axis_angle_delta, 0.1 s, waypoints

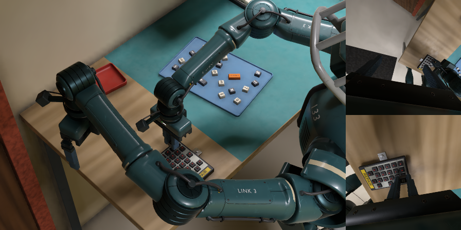R 471 92 57, 0 0 -100, 96 -28 0, 18. L 536 339 307, 0 0 -100, 0 -100 0, 110. Base. Camera 0 896 1340, 31 -54 -78, -88 -48 -2

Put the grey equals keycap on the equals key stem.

right position: 0.0 0.0 0.0; gripper: 1.2
left position: 0.0 0.0 -0.1
base: 0.0 0.0 0.0
